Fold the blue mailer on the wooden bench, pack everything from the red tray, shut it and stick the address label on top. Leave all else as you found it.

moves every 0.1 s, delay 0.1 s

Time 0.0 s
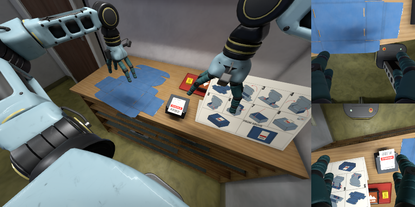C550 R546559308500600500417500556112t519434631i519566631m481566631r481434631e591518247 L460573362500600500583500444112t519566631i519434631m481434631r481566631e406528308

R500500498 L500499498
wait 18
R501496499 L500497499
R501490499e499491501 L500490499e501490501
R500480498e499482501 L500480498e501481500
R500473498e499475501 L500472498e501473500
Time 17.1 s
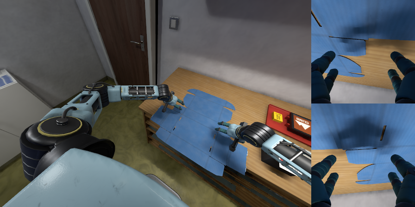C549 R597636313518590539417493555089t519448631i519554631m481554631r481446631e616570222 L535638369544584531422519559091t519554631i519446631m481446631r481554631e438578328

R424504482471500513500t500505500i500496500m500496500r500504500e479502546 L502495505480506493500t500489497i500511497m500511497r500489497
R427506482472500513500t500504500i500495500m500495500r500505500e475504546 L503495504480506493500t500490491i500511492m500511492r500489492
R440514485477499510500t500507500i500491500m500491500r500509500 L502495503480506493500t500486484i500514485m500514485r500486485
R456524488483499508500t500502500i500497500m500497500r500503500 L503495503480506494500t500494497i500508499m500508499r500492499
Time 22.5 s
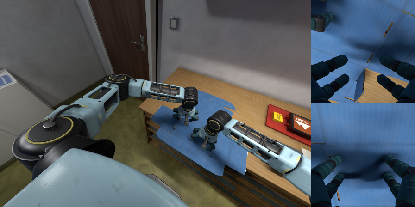C550 R567646306500600499417500556063t519459631i519538631m481540631r481462631e604575241 L542635331514597517401513509048t519532616i519469615m481469615r481532615e458573332

R520497530e488494516 L466510429499461487500
R520503529e485497518 L466512430499461487500
R514511520 L467520439498463485500
R508517510 L467529452497465482500
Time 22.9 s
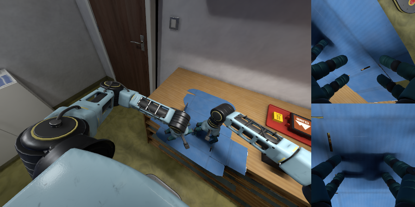C550 R573645315500600499417501556074t519454631i519545631m481545631r481455631e601574246 L532638310519595524409526469048t519532616i519469615m481469615r481532615e454579330

R502515502 L469537471496469479500
L474540488497474479500
L489529507501481485500
L504514520505485492500
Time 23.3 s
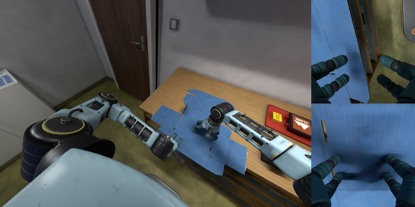C549 R575647319500600500417500556076t519454631i519545631m481545631r481454631e600575249 L522651299532590531439544435048t519532616i519469615m481469615r481532615e441591323

Rt500501500 L515502528508488496500
Rr500501500 L518495529508489498500e517503502
L516483524506493499500e515497506
Ri500501501m500501501 L513470518e510490509
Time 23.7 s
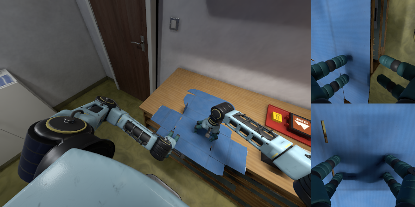C549 R575647319500600500417500556076t519454631i519546631m481546631r481454631e599575249 L526652308531585543452553431048t519532616i519469615m481469615r481532615e445592323

Rt500501501r500501501 L512462517e507486510
Rm500502501 L514461520
L518466526t500499499
L523473531t500498499
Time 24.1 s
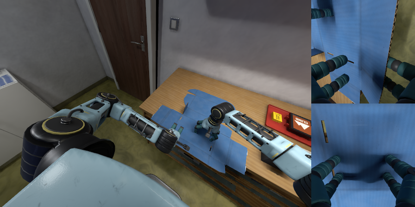C549 R575647319500600500417500556076t519454631i519546631m481546631r481454631e600575249 L530640314531584545453554431049t519533616i519469615m481469615r481533616e447587327

L526485536
L527496539t500498499
L526509538r500499499e512496503
L523517534r500499499e512499501
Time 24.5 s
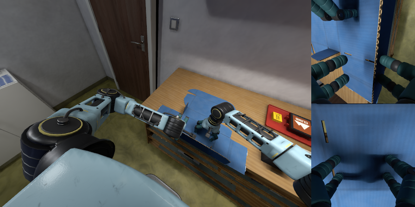C549 R575647319500600500417500556076t519454631i519546631m481546631r481454631e600575249 L538635325530584545452554431048t519532616i519469615m481469615r481532616e451584329

L516516524e509500500
L508510511t500499499
Ri500501500 L497498495r500501501
L487491483t500498499i500501499m500501499r500499499
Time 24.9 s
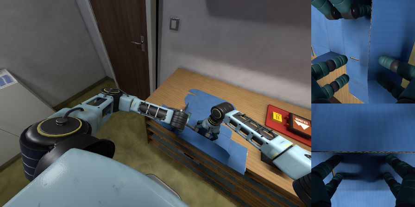C549 R576647319500600500418500557076t519454631i519546631m481546631r481454631e600575249 L542638331530584544452554431046t519531615i519469615m481469615r481531615e453584329

L474489476498503502500
L462492475494507505500
L450499480489513509500
L444506485486516511500
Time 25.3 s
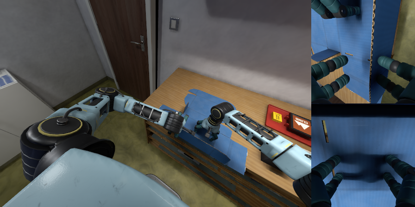C549 R575647319501600500417500557076t519454631i519546631m481546631r481454631e599575249 L532635323530587540447550431044t519529614i519470614m481470614r481530614e442582328

L448509496489516509500t500501500
L458510508494514505500
L470509521501512500500
Rt499500500 L479508528506510497500
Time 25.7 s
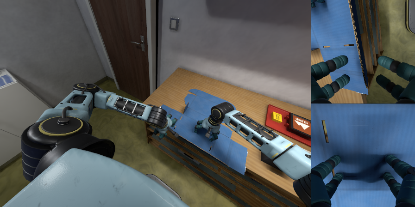C549 R575647319501600500417500556076t519454631i519546631m481546631r481454631e600575249 L515638322529593525431538438044t519530614i519470614m481470614r481530614e425574325

L488506523506506497500
hold
hold
Ri500500501 L501500501500500500500
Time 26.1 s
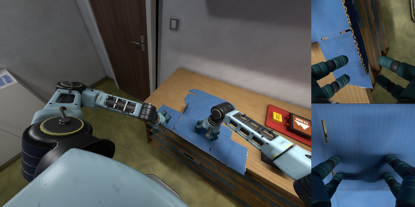C549 R575647319500600500418500557076t518454631i519546631m481546631r481454631e600575248 L511639329533590528429544445044t519530614i519470614m481470614r481530614e420571323

Rr500502501
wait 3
Rr500502500 L502501501
L503502502
Rm500502500
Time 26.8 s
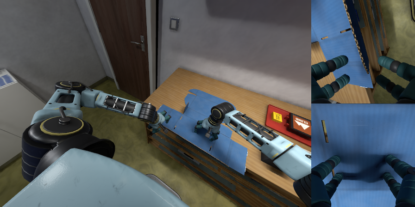C549 R575647319500600500418500557076t518454631i519546631m481546631r481454631e600575248 L511639329533590528429544445044t519530614i519470614m481470614r481530614e420571323

Rt500500501
hold
hold
L502500503500501500500
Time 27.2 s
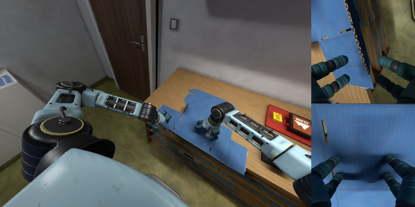C549 R575647319500600500417500556076t518454631i519546631m481546631r481454631e599575248 L511640330534590528429544445044t519530614i519470614m481470614r481530614e420572323

Rr500502501 L511496514500507502500e508495507
Ri500501500m500503500 L522492525501515504500
Rt500501500 L534488527501525506500
L541486521501531507500
